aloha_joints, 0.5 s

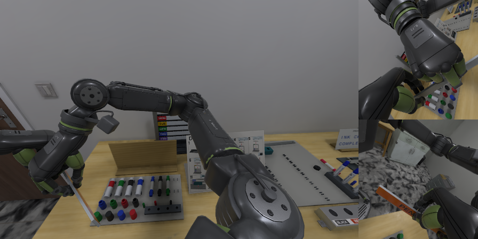R joints 96 43 -71 111 113 -73 -18, 384 -62 381, 2 2 -100, 1 100 2, 0, tips 15 41 124, 24 54 125, 6 54 126, -10 42 56, -22 42 51. L joints 94 17 -72 78 111 -74 -27, 477 -60 383, -4 -8 -100, 0 100 -8, 11, tips 15 -34 125, 24 -60 125, 6 -60 126, -10 -40 66, -21 -39 59. Torso joints 464. Base. Head -53 32. Camera 79 -73 675, 51 -68 -53, -80 -60 0
[1.646, 0.295, -1.255, 1.361, 1.933, -1.284, -0.470, 0.11, 0.015, -0.034, 0.125, 0.024, -0.060, 0.125, 0.006, -0.060, 0.126, -0.010, -0.040, 0.066, -0.021, -0.039, 0.059, 1.671, 0.751, -1.237, 1.942, 1.978, -1.278, -0.320, 0.00, 0.015, 0.041, 0.124, 0.024, 0.054, 0.125, 0.006, 0.054, 0.126, -0.010, 0.042, 0.056, -0.022, 0.042, 0.051, 0.464, 0.000, 0.000, 0.000, -0.924, 0.554]

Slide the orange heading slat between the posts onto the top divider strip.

[1.684, 0.268, -1.223, 1.230, 1.964, -1.364, -0.541, 0.11, 0.015, -0.034, 0.124, 0.024, -0.060, 0.125, 0.006, -0.060, 0.125, -0.010, -0.040, 0.066, -0.021, -0.039, 0.060, 1.672, 0.750, -1.237, 1.942, 1.978, -1.278, -0.319, 0.00, 0.024, 0.092, 0.087, 0.017, 0.027, 0.110, 0.004, 0.026, 0.107, -0.010, 0.042, 0.056, -0.021, 0.042, 0.051, 0.464, 0.000, 0.000, 0.000, -0.923, 0.554]
